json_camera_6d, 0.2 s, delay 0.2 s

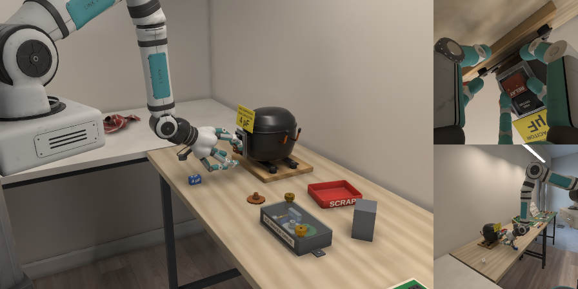R 44 30 1264, 78 35 53, 46 -88 -10, 65, tips 0 -43 146, 40 -13 147, 24 32 146, -23 32 146, -40 -13 147. Base. Camera 550, -3 -93 -36
{"arm": {"position": [0.044, 0.030, 1.264], "rotation": [-0.431, -0.320, 0.844, 0.462, -0.881, -0.099], "gripper": 0.065, "thumb": [0.000, -0.043, 0.146], "index": [0.040, -0.013, 0.147], "middle": [0.024, 0.032, 0.146], "ring": [-0.023, 0.032, 0.146], "little": [-0.040, -0.013, 0.147]}, "base": [0.000, 0.000, 0.000]}

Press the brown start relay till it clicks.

{"arm": {"position": [0.032, 0.030, 1.259], "rotation": [-0.430, -0.321, 0.844, 0.455, -0.884, -0.104], "gripper": 0.077, "thumb": [0.000, -0.043, 0.147], "index": [0.041, -0.013, 0.147], "middle": [0.027, 0.040, 0.147], "ring": [-0.028, 0.039, 0.147], "little": [-0.040, -0.013, 0.147]}, "base": [0.000, 0.000, 0.000]}
